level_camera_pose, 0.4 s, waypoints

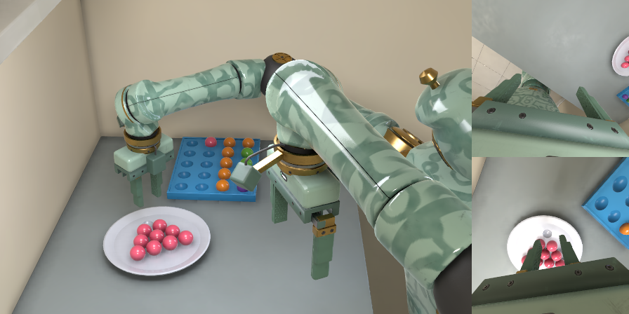R -187 733 1022, -3 100 3, 68 0 73, 36. L 74 531 637, 0 100 0, -36 0 93, 110. Base. Camera 813, -1 53 85, 100 1 0
R453683506497600503568500573036 L519633409500600500464500593110 B500500500

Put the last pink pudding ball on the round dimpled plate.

R466684539494599512590500543036
